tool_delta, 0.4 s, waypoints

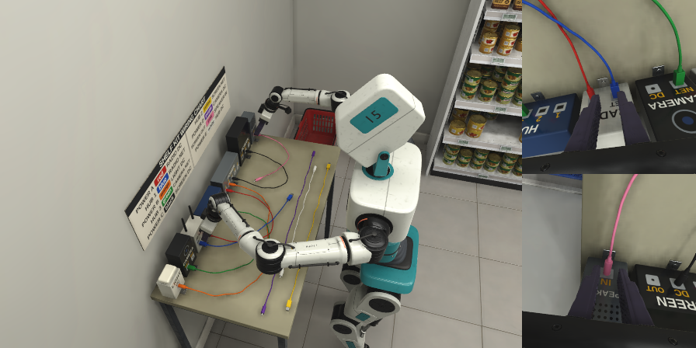R -100 1359 1613, -40 91 12, -29 0 -96, 27. L -300 1338 963, -33 93 14, -38 0 -92, 27. Base. Camera 1431, -5 72 69, 100 6 0

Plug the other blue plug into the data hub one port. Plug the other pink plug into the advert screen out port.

R502551457491501481505 L544413463518500546505 B500500500
